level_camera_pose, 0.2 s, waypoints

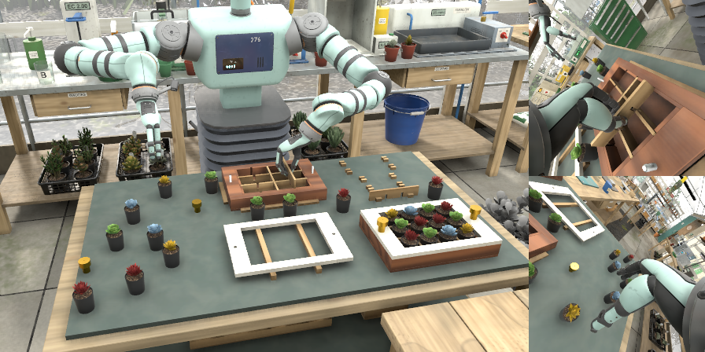R -276 524 1085, 0 100 0, 21 0 -98, 81, tips 13 -10 103, 18 89 104, 3 90 105. L 63 635 1158, -2 100 -8, 99 3 14, 1, tips 13 -33 104, 17 -46 105, 3 -45 106. Base. Camera 699, 0 49 87, 100 0 0
R431631521500600500521500402081t500500500i500500500m500500500 L516659540498600492599503514001t500500500i500500500m500500500 B500500500

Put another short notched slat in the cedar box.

L516659540498600491599503513000t500491497i500506497m500504498
